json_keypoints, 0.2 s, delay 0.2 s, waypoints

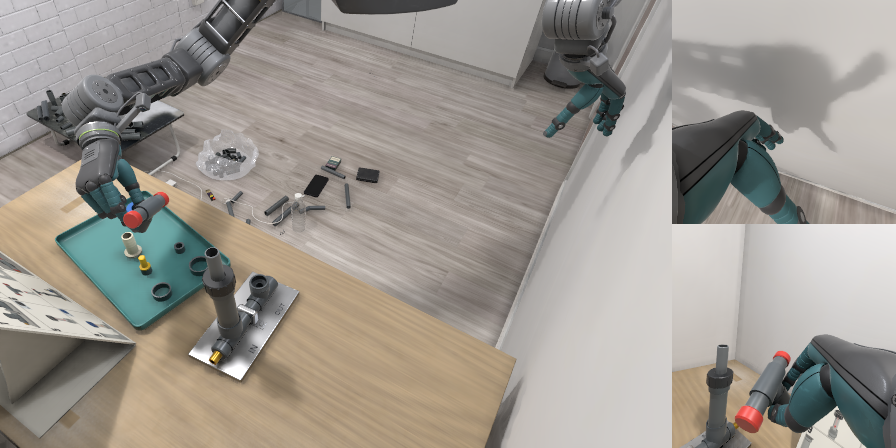R 489 -628 228, 53 33 -78, 84 -36 41, 11, tips 17 28 124, 15 63 126, 7 45 63, -10 43 56. L 556 128 317, -3 -6 -100, -8 -100 6, 96, tips 15 12 123, 21 -106 124, 4 -106 125, -13 -107 122. Base. Camera 1078 -514 766, -66 25 -71, 31 95 5
{"right": {"points": [425.4, -667.6, 321.8, 476.1, -622.6, 221.6, 501.7, -633.6, 234.3], "thumb": [17.4, 28.3, 124.2], "index": [15.1, 62.7, 125.6], "middle": [6.5, 45.1, 62.6], "ring": [-10.4, 42.9, 55.6]}, "left": {"points": [559.5, 135.2, 436.3, 551.9, 70.6, 320.0, 560.9, 186.0, 313.1], "thumb": [15.0, 12.0, 123.1], "index": [21.1, -105.7, 124.2], "middle": [4.0, -106.2, 125.3], "ring": [-12.6, -106.9, 121.5]}, "base": [0.0, 0.0, 0.000]}

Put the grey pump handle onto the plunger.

{"right": {"points": [492.2, -633.2, 340.9, 553.5, -561.5, 266.1, 568.9, -573.7, 269.7], "thumb": [18.4, 58.3, 112.2], "index": [21.4, 31.9, 111.7], "middle": [6.5, 45.2, 62.6], "ring": [-10.6, 42.1, 56.4]}, "left": {"points": [560.2, 135.4, 436.3, 552.6, 70.7, 320.0, 561.6, 186.1, 313.0]}, "base": [0.1, -0.2, 0.001]}
